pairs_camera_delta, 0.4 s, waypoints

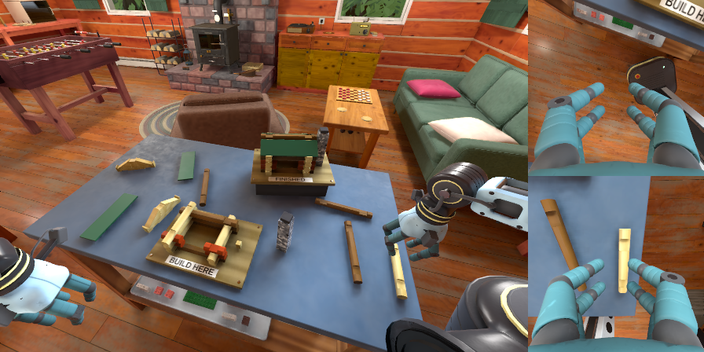R 346 179 529, -1 74 67, 96 19 -21, 30, tips 19 -23 130, 19 23 131, -19 24 131, -19 -23 131. L -353 238 382, 0 74 67, 100 -1 1, 31, tips 18 24 131, 19 -23 131, -19 -24 131, -19 24 131. Base. Head -23 42. Camera 572, 0 -74 -67

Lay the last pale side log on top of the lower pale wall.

R: position x=+14 y=+48 z=+28 rotation rx=-0.3 ry=+0.3 rz=-0.2 grip=-1 thumb thumb_x=+0 thumb_y=+1 thumb_z=+0 index index_x=+0 index_y=+0 index_z=+0 middle middle_x=+0 middle_y=+0 middle_z=+0 ring ring_x=+0 ring_y=+0 ring_z=+0 | L: position x=+0 y=+0 z=+1 grip=+1 thumb thumb_x=+0 thumb_y=+0 thumb_z=+0 index index_x=+0 index_y=+0 index_z=+0 middle middle_x=+0 middle_y=+0 middle_z=+0 ring ring_x=+0 ring_y=+1 ring_z=+0 | base forward=+0 left=+0 turn_left=+0.0
